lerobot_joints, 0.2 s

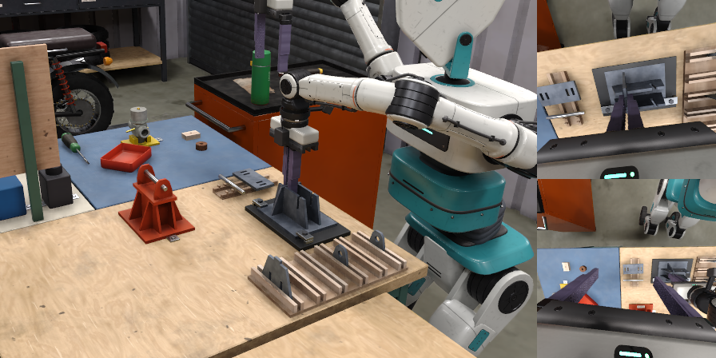R joints -11 138 36 85 -42 107 -157, 377 -341 1178, 0 0 -100, 0 100 0, 128. L joints 114 -7 -105 73 -62 82 -96, 429 -97 930, 0 0 -100, -16 99 0, 6. Torso joints 281. Camera 1067 1069 1583, -40 -81 -43, -90 43 4
{"right_j1.pos": -11.0, "right_j2.pos": 137.9, "right_j3.pos": 35.7, "right_j4.pos": 85.4, "right_j5.pos": -42.4, "right_j6.pos": 106.7, "right_j7.pos": -156.8, "right_grip.pos": 100, "left_j1.pos": 113.6, "left_j2.pos": -6.8, "left_j3.pos": -104.5, "left_j4.pos": 72.9, "left_j5.pos": -62.4, "left_j6.pos": 81.6, "left_j7.pos": -96.3, "left_grip.pos": 5, "t1.pos": 281.5}

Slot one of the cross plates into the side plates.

{"right_j1.pos": -11.0, "right_j2.pos": 137.9, "right_j3.pos": 35.8, "right_j4.pos": 85.2, "right_j5.pos": -42.3, "right_j6.pos": 106.8, "right_j7.pos": -156.8, "right_grip.pos": 100, "left_j1.pos": 113.7, "left_j2.pos": -6.8, "left_j3.pos": -104.5, "left_j4.pos": 72.8, "left_j5.pos": -62.2, "left_j6.pos": 81.7, "left_j7.pos": -96.3, "left_grip.pos": 0, "t1.pos": 281.0}
